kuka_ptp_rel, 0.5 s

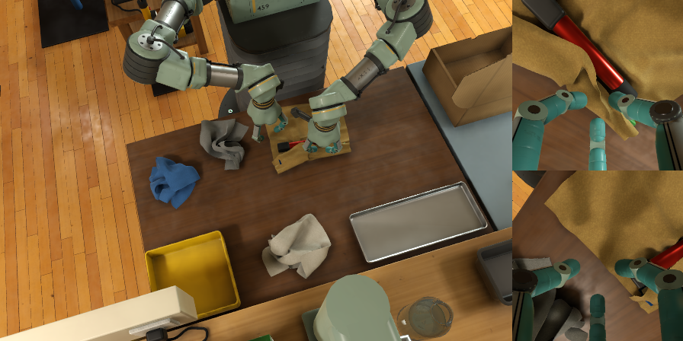R joints 112 29 -123 122 117 -73 91, 408 -130 852, 0 0 -100, 97 26 0, 44, tips 0 -30 147, 25 15 147, -26 15 146. L joints 104 7 -116 82 136 -86 72, 507 7 850, -8 3 -100, -94 34 9, 28, tips 0 22 147, 19 -11 146, -19 -11 147. Torso joints 281. Base. Camera 1037 -252 1953, -42 5 -91, 27 96 -7

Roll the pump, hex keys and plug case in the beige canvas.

R: PTP_REL {A1 0.05, A2 -0.24, A3 0.09, A4 -0.13, A5 0.18, A6 -0.01, A7 0.06}
R: GRIP(44.0)
L: PTP_REL {A1 0.02, A2 0.25, A3 -0.04, A4 0.35, A5 -0.15, A6 0.11, A7 0.05}
L: GRIP(28.3)
